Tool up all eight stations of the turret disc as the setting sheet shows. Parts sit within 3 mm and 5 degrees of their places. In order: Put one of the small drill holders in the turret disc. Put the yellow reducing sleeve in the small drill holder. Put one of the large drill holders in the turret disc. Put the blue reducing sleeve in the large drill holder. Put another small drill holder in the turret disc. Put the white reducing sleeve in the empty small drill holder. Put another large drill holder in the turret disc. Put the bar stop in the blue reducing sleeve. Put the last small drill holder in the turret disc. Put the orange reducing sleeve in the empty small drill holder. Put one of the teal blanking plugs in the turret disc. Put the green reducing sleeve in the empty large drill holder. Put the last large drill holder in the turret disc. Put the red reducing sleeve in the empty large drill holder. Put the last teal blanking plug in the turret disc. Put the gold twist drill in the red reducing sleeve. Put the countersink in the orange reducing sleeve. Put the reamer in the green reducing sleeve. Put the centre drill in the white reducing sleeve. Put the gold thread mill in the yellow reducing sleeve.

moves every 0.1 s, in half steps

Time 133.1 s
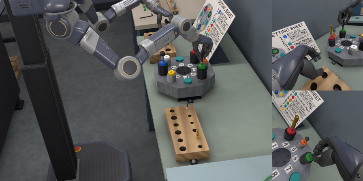C535 R559706608504600502586495550010t515534625i524558625m507559625r490543556l478542550e476678546 L524713694504588452407521531030t515475624i524431625m506431625r490460566l478461560e432695696

R496464499t500495500i500506500m500506500r500499502l500499501
R497446497t500496500i500504500m500504500r500496504l501498505
R495436493t500498500r500499505l500499504
R489450482r500499503l500500504
R482478460m499500500r500501504l500499504e493502472
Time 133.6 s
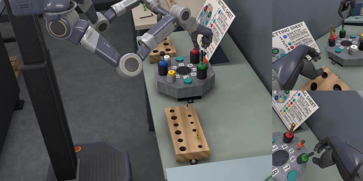C535 R557693605505600502586495550018t515530625i524563625m507564625r490541561l478541556e478674544 L524713694504588452407521531030t515475624i524431625m506431625r490460566l478461560e432695696

R472510441e471522461
R466536427r500501503l501499503e451540459
R463552422r500500502e440546463
R461558423e434546469
R463560424i499501500r500499501e432544474
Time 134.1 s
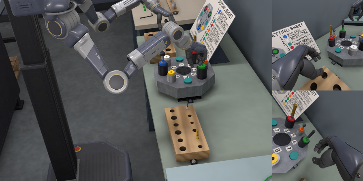C535 R548705585505600503586494550019t515530625i524563625m506564625r490541565l479539559e464685534 L524713694504588452407521531030t515475624i524431625m506431625r490460566l478461560e432694696

R464560426r500499501
R464560426
R464560426
R466564430
R468570434
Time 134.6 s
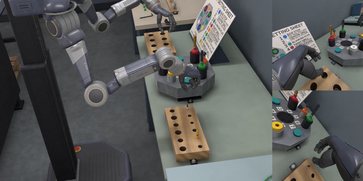C535 R538723566505600503586494550019t515530625i523564625m506564625r490540566l479539559e445695532 L524713694504588452407521531030t515475624i524431625m506431625r490460566l478461560e432695696

R474574448
R484572467
R492562485
R497548495
R499530499
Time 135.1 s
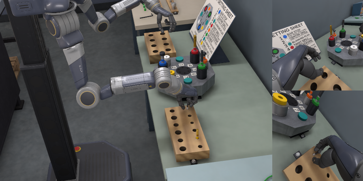C535 R535740559504600503586495550019t515530625i523564625m506564625r490540566l479539559e436700536 L524713694504588452407521531030t515475624i524431625m506431625r490460566l478461560e432695696

hold
R497500500
hold
hold
R500500500t500506500i500496500m500495500
hold
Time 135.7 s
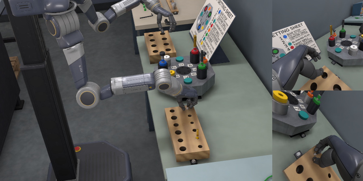C535 R536741559504600502586495550014t515533625i523562625m506561625r490540566l479539559e436700536 L524713694504588452407521531030t515475624i524431625m506431625r490460566l478461560e432695696

Rt500506500i500496500m500495500
Rt500505500i500496500m500495500
Rt500505500i500496500m500495500
Rt500505500i500496500m500495500
Rt500505500i500496500m500495500
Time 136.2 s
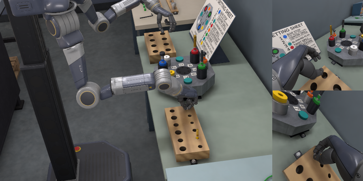C535 R536740559505600502586495550000t515540625i524556625m506554626r490540566l479539559e436700536 L524713694504588452407521531030t515475624i524431625m506431625r490460566l478461560e432695696

Rt500501499
Rt500505498i500499499m500499499r500500499l500500499
Rm500501499r500500498l500500498
Rt500506498i500498499m500500499r500500498
Rt500505499r500500498
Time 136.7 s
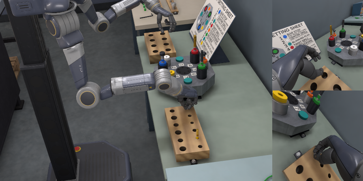C535 R536741559504600502586495550000t515542624i524556625m506553625r490540564l479539558e436700536 L524713694504588452407521531030t515475624i524431625m506431625r490460566l478461560e432695696

hold
hold
R497480500e505494488
R499460501
R500434500
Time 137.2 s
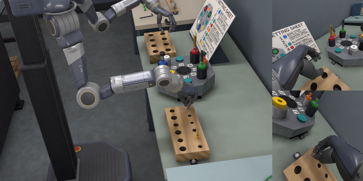C535 R536735560504600502586495550000t514543624i524556625m506553625r490540563l479539557e436699535 L524713694504588452407521531030t515475624i524431625m506431625r490460566l478461560e432694696

R496416504
R493410520
R489414543m500498500l500501499
R484430566
R481446582
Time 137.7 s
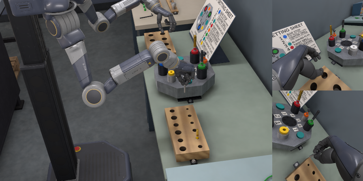C535 R533713571505600502586495550000t514543624i524556625m506552625r490540563l478540557e442696533 L524713694504588452407521531030t515475624i524431625m506431625r490460566l478461560e432694696

R477460592e530492508
R476468594e533492511
R476474594e535492518
R476478596e538490523
R476480596
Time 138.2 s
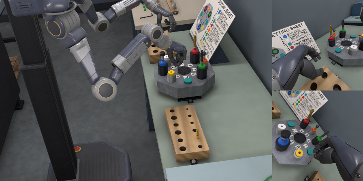C535 R528705597504600502586495550000t514543624i524556625m506552625r490540563l478540556e451694537 L524713694504588452407521531030t515475624i524431625m506431625r490460566l478461560e432695696

R478480595
R478478595
R476478596
R475484595
R475488595e546476548
